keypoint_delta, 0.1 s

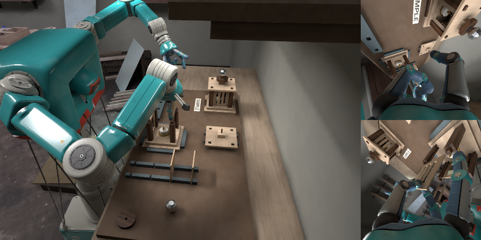R -32 437 739, 10 73 68, -99 1 13, 0, tips 0 -6 123, 79 0 121, 0 6 123, -79 0 121. L -16 454 1019, 44 72 -53, 77 0 64, 54, tips 0 33 124, -17 0 79, 0 -33 124, -94 0 111. Camera 671, -1 59 81, 100 1 0

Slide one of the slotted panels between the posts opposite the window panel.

R500505500504501500496501501t500512493i500500500m500484489r500500500 L500500500497500497504500503t500500500i500500500m500500500r497500497
